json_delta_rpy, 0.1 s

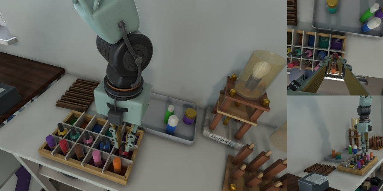R 718 -36 105, 0 0 -100, 58 -82 0, 23. Base. Camera 556 -288 589, 50 55 -67, 79 -61 9

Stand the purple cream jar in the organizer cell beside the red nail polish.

{"arm": {"position": {"x": 8.2, "y": -0.8, "z": 17.7}, "rotation": {"roll": 0.0, "pitch": -0.1, "yaw": -0.3}}}
